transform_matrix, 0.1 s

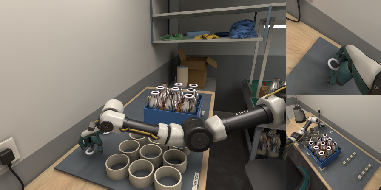R 759 -99 938, 3 15 -99, 98 -20 0, 21, tips 16 22 107, 17 73 107, 6 44 71, -10 41 63, -22 39 57. Base. Camera 408 422 1409, 20 -91 -36, -98 -20 -5
matrix: 0.202 0.979 0.030 0.759 0.968 -0.204 0.148 -0.099 0.151 -0.001 -0.988 0.938; gripper: 0.021; thumb: 0.016 0.022 0.107; index: 0.017 0.073 0.107; middle: 0.006 0.044 0.071; ring: -0.010 0.041 0.063; little: -0.022 0.039 0.057
base: 0.000 0.000 0.000

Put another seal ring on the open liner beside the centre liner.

matrix: 0.188 0.982 0.029 0.757 0.971 -0.190 0.146 -0.114 0.149 0.001 -0.989 0.992; thumb: 0.016 0.022 0.106; index: 0.016 0.073 0.107; middle: 0.006 0.044 0.072; little: -0.021 0.039 0.057
